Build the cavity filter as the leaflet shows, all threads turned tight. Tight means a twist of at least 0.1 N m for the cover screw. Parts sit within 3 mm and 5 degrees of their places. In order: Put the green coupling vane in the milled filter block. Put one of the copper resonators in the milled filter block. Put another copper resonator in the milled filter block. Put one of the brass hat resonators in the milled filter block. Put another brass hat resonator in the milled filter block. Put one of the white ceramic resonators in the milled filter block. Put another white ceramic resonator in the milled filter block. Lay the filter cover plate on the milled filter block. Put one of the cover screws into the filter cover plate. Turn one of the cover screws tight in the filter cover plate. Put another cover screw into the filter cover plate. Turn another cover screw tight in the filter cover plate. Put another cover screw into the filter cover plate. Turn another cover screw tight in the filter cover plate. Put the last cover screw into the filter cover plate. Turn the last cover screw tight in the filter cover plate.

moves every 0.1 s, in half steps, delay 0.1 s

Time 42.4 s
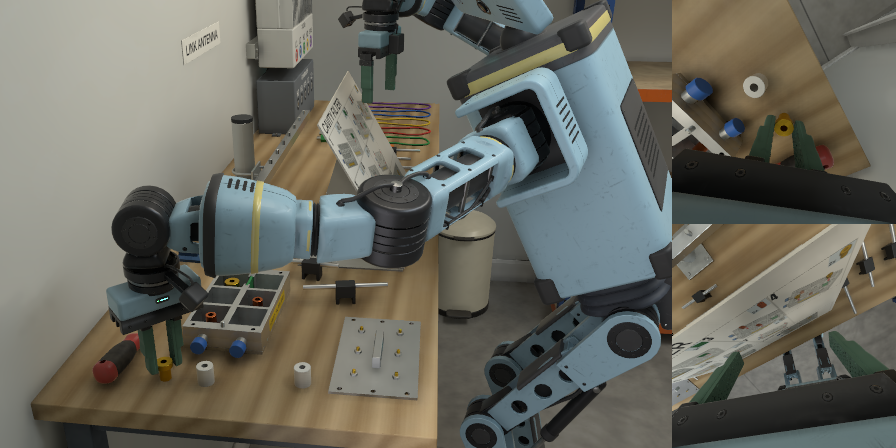C524 R520590601500600500542500591110e555552668 L440645446500600500419500441023e516595458

hold
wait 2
L500484500
L502466501
L508440509
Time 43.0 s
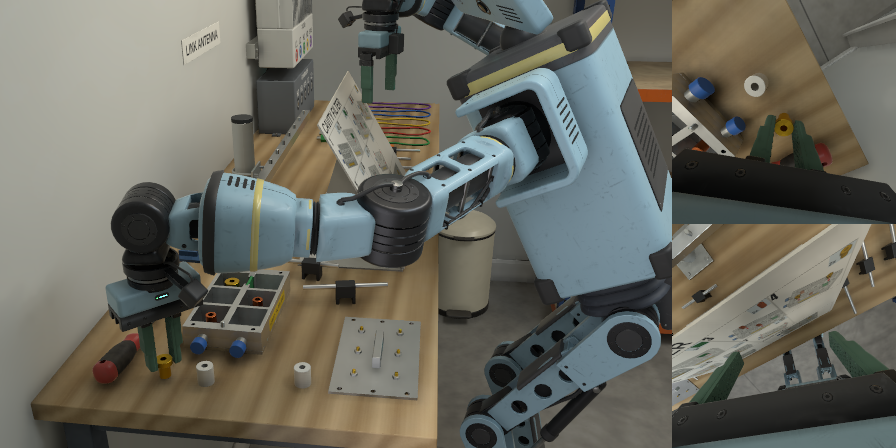C524 R520590601500600500542500591110e555552668 L441640447500600500419500441023e516594458

L518424518
L541442539
L564472560
L573490571
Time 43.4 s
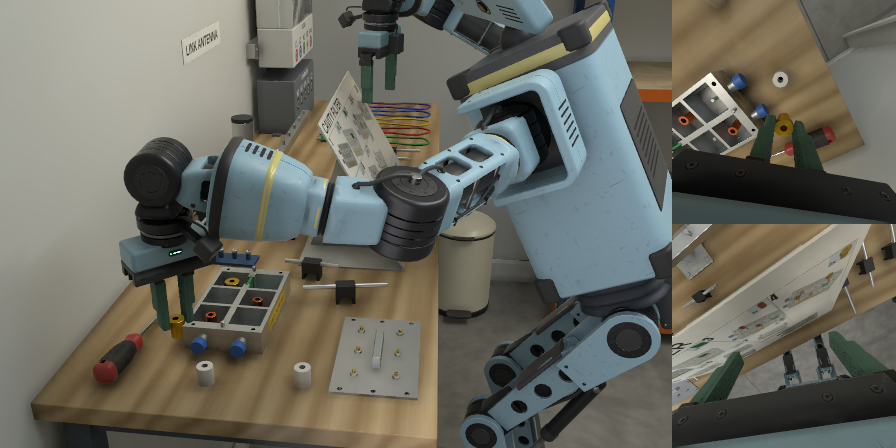C524 R520590601500600500542500591110e555552668 L448630455499600499419499441023e524589452

L574500574503500497500e560472466
L570506568e549478477
L560508559e543486481
L539518538
